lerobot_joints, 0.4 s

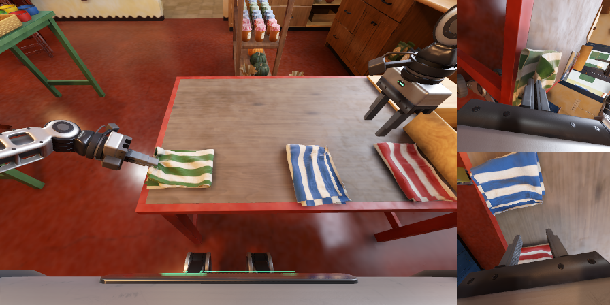R joints 116 68 -119 100 99 -85 -61, 419 -370 953, -4 0 -100, 100 1 -4, 49. L joints 52 72 -81 97 138 -54 -7, 379 224 830, 0 -82 -58, 0 -58 82, 3. Torso joints 391. Base. Head 0 54. Camera 113 0 1254, 58 0 -81, 0 -100 0
{"right_j1.pos": 116.0, "right_j2.pos": 68.4, "right_j3.pos": -119.4, "right_j4.pos": 100.4, "right_j5.pos": 99.5, "right_j6.pos": -85.3, "right_j7.pos": -61.4, "right_grip.pos": 45, "left_j1.pos": 51.8, "left_j2.pos": 71.6, "left_j3.pos": -80.5, "left_j4.pos": 97.1, "left_j5.pos": 137.5, "left_j6.pos": -53.5, "left_j7.pos": -7.1, "left_grip.pos": 3, "t1.pos": 390.9, "forward.pos": 0.0, "left.pos": 0.0, "turn_left.pos": 0.0, "pan.pos": 0.0, "tilt.pos": 54.3}

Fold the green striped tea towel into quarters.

{"right_j1.pos": 115.9, "right_j2.pos": 68.4, "right_j3.pos": -119.4, "right_j4.pos": 100.4, "right_j5.pos": 99.4, "right_j6.pos": -85.2, "right_j7.pos": -61.4, "right_grip.pos": 45, "left_j1.pos": 53.5, "left_j2.pos": 72.8, "left_j3.pos": -82.8, "left_j4.pos": 94.8, "left_j5.pos": 140.6, "left_j6.pos": -55.7, "left_j7.pos": -10.8, "left_grip.pos": 22, "t1.pos": 391.8, "forward.pos": 0.0, "left.pos": 0.0, "turn_left.pos": 0.0, "pan.pos": 0.0, "tilt.pos": 54.2}
